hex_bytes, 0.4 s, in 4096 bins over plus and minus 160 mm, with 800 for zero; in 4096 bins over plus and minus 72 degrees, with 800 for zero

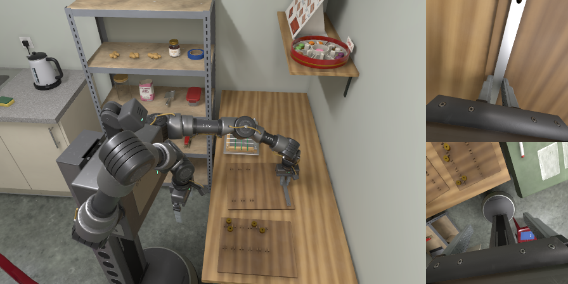R -111 937 711, 0 100 0, -25 0 -97, 110. L 366 1246 1093, 0 100 0, -100 0 0, 20. Base. Camera 1268, -1 66 75, 100 1 0

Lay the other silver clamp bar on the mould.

8008008008008008000007F88047068057FD7F9FF0800800800
